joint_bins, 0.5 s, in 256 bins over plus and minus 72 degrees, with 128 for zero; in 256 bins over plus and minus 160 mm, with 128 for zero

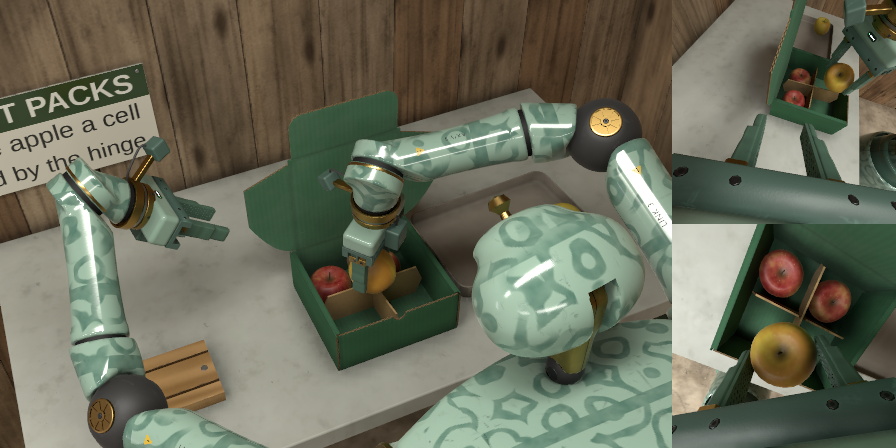R joints 130 4 -111 82 -94 88 6, 544 24 143, 11 0 -99, 64 -76 7, 69. L joints 89 37 -37 64 -117 119 -96, 643 232 232, 9 -77 -64, -99 -12 0, 40. Torso joints 205. Base. Camera -267 382 1070, 68 -26 -69, -39 -92 -4

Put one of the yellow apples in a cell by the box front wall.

127 120 129 121 130 132 123 145 128 128 128 128 128 128 128 93 128 128 128 128
